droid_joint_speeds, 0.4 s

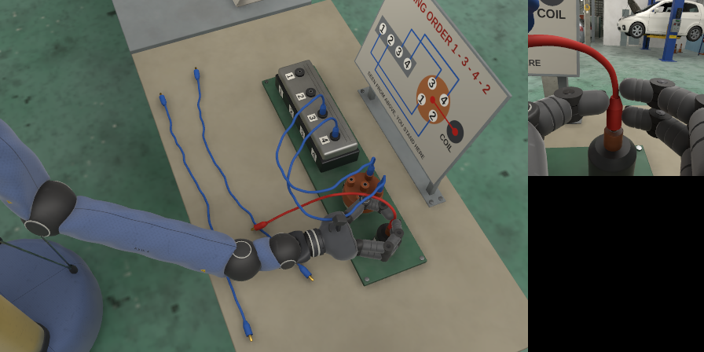R joints -12 17 101 70 -28 6 97, -27 -1189 155, 30 -95 0, -95 -30 0, 10, tips 0 -18 159, 15 12 160, -15 17 161. Torso joints 931. Base. Camera -581 -921 1251, 52 2 -85, 3 -100 -1

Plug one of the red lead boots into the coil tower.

[0.00, 0.00, 0.00, 0.00, 0.00, 0.00, 0.00, 0.95, 0.000, 0.000, 0.000, 0.000, -0.014, 0.001, 0.000, 0.000, 0.000, 0.000, 0.000, 0.000, 0.000]
